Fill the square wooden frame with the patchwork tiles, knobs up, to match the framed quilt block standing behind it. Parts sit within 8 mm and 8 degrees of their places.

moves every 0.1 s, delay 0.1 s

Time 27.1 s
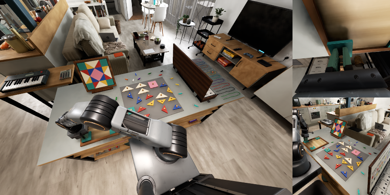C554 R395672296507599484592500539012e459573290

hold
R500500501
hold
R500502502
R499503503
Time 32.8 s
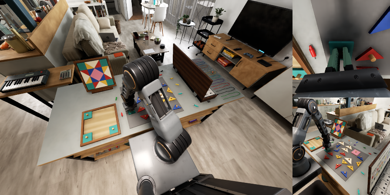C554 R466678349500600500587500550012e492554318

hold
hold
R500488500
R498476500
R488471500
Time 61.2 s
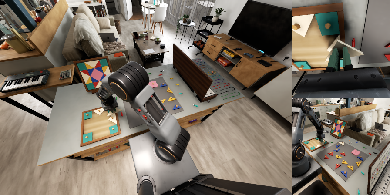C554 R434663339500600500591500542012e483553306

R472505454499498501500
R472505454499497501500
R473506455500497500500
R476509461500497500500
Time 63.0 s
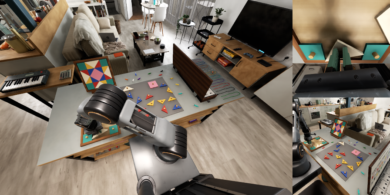C554 R413675306500600500587500549012e467562292

R502504498500504500500
R504503495500509500500
R506502492500514500500
R506500492500515500500
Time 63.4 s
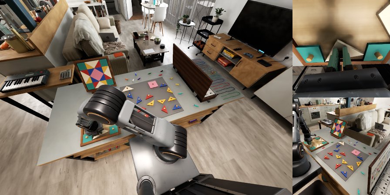C554 R415677304500600500592500540012e467561291

R505500493499513500500
R503500496499508500500
hold
R501500500
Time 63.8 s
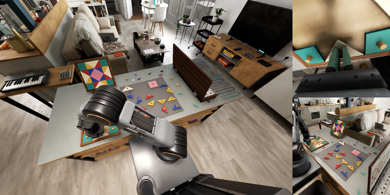C554 R416677302500600500597500525012e468561290

hold
R500500500500500500510
hold
hold
hold
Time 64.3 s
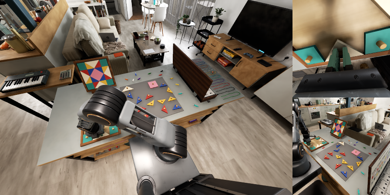C554 R416677302500600500597500525018e468561290

hold
hold
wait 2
R501488500
R502477501
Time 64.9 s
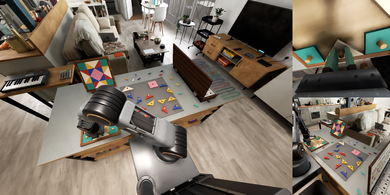C554 R417675302500600500597500525022e469559290

R511474509
R522477518500500500504
R533483526
R540491530
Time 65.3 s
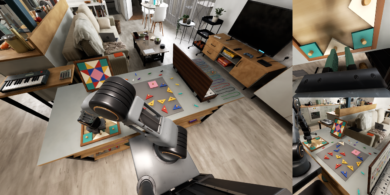C554 R423666307500600500597500525022e475553291

R542495532
R544495531
R545495529
R545496528
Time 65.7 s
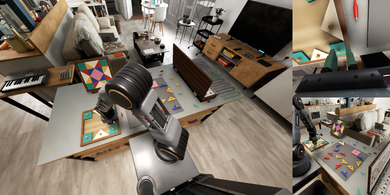C554 R442663320499600499597501525026e486546296

R545497527
R546498525501500499500
R548498524
R548499523
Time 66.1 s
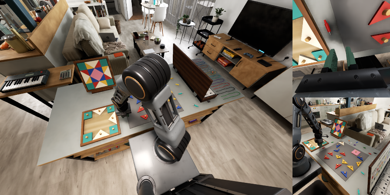C554 R462662332500600500597500525026e497542300

R548500521
R548501520
R549502519
R550503518
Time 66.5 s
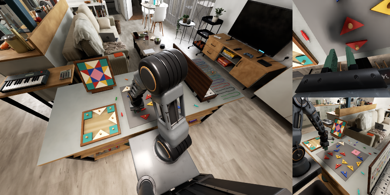C554 R486662341500600500597501525026e509540304

R551504516
R552504515
R552505514501499499500
R553506512
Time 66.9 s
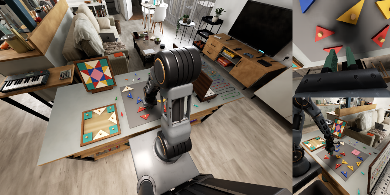C554 R505663347499600500597501525026e516539307

R553506511
R552507510
R545517507
R535524505
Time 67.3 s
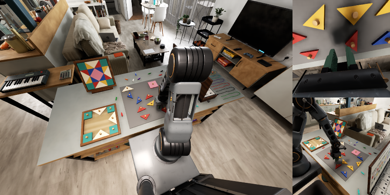C554 R528667351499600500597501526026e526541311

R520518503
hold
hold
R500500501
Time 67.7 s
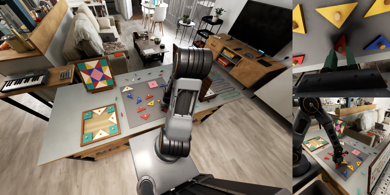C554 R535672352500600500597500526026e531545318

hold
hold
R500500501
hold
hold
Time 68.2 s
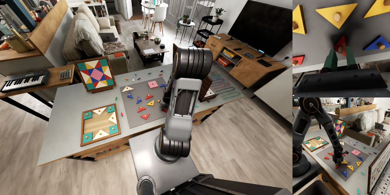C554 R535672353500600500597500526026e531545318

hold
R499511499
R499519498500500500474
R499514499
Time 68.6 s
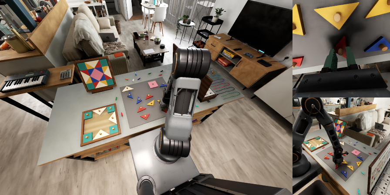C554 R535677352500600500597500526026e531548322

hold
hold
hold
hold
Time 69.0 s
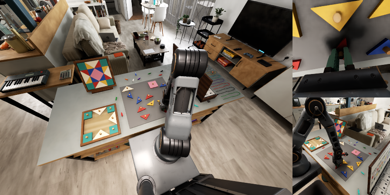C554 R535678352500600500597500526012e531548323

hold
hold
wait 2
R500488500
R498477499
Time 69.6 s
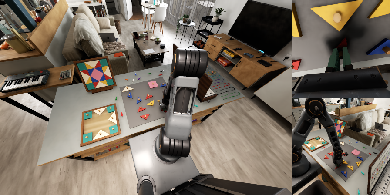C554 R535676352500600500597500526012e531547321

R486473496500496500500
R472475493500492500500
R459482489499489500500
R451489486499488500500
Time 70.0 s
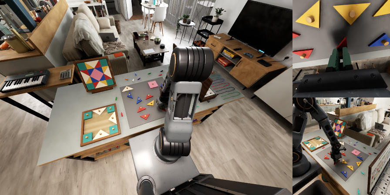C554 R523665349501600500593499536012e525540310

R448493485500488501500
R447494484500488501500
R446496484500488501500
R446497485500488501500
